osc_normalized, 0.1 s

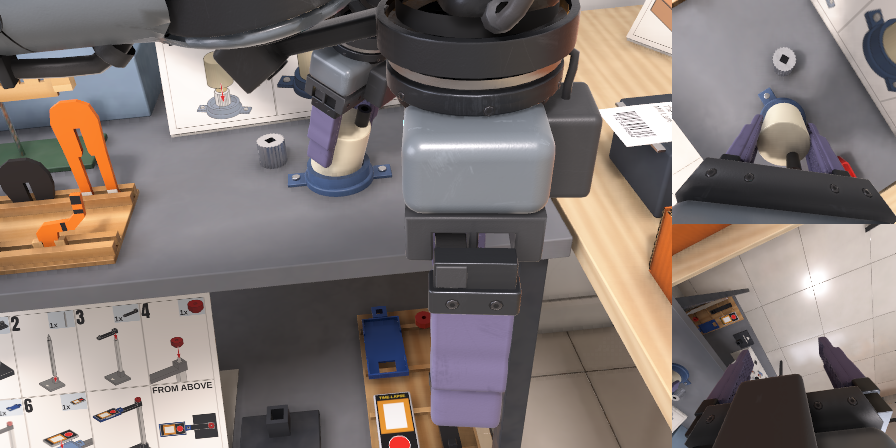R 519 -128 179, 0 0 -100, 0 -100 0, 94. L 405 264 54, -26 18 -95, 53 85 1, 58. Base. Camera 503 -359 409, -14 79 -60, 99 12 -8

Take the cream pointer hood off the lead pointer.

[0.000, 0.000, 0.000, 0.000, 0.000, 0.000, -1.00, -0.004, 0.001, 0.009, -0.019, -0.032, -0.002, -0.03, 0.000, 0.000, 0.000]
